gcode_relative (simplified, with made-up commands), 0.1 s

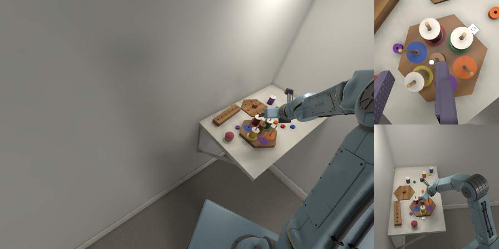R 616 56 168, 54 27 -80, 45 -90 0, 51. Base. Camera 9 218 656, 59 28 -76, 43 -90 0

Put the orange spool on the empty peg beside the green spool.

G91 G1 X21.8 Y-15.5 Z-1.7 A0.3 B-0.5 C-1.5 S50.7
